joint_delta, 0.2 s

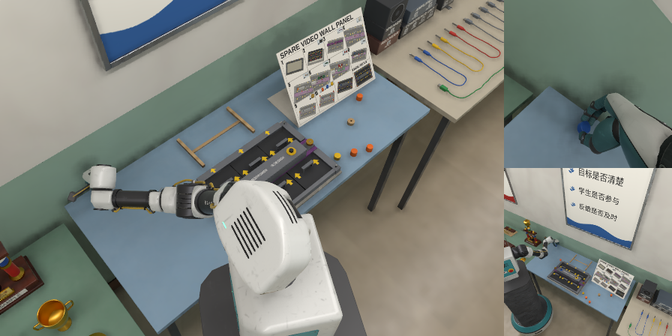R joints 19 34 54 3 -52 53, 453 -622 31, 0 0 -100, 50 -86 0, 17, tips 15 31 124, 24 63 126, 6 63 125, -9 40 62, -20 39 56. Torso joints 437. Base. Camera 89 289 1367, -10 -56 -82, -98 19 -1

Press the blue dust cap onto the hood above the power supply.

R460528607529422518485t502522492i498488496m500491496r500500497l500500499 B500500500
